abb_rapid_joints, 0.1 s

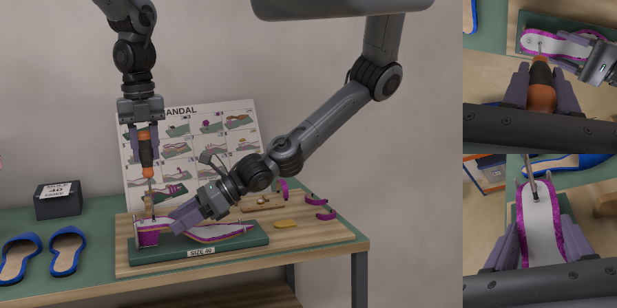R joints 18 27 -78 83 11 -5 -148, 411 41 78, 55 70 -45, 79 -62 0, 54. L joints 100 13 -129 100 -53 4 -40, 442 78 241, 0 0 -100, -57 -82 0, 30. Torso joints 662. Base. Camera -415 716 504, 67 -70 -25, -74 -67 -7
T_ROB_R: MoveAbsJ [18.1,27.5,-78.2,83.1,11.1,-5.2,-147.9], vmax, fine, tool0;
T_ROB_R: g_MoveTo 54.5;
T_ROB_L: MoveAbsJ [100.4,13.0,-128.7,100.1,-52.5,4.2,-39.6], vmax, fine, tool0;
T_ROB_L: g_MoveTo 29.9;
Set_torso [662.1];
Set_base [0.0,0.0,0.0];

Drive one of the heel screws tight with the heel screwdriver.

T_ROB_R: MoveAbsJ [18.1,27.4,-78.3,82.9,11.0,-5.1,-148.0], vmax, fine, tool0;
T_ROB_R: g_MoveTo 49.8;
T_ROB_L: MoveAbsJ [100.0,12.5,-129.4,99.5,-51.8,4.1,-66.7], vmax, fine, tool0;
T_ROB_L: g_MoveTo 24.7;
Set_torso [664.1];
Set_base [0.0,0.1,0.0];
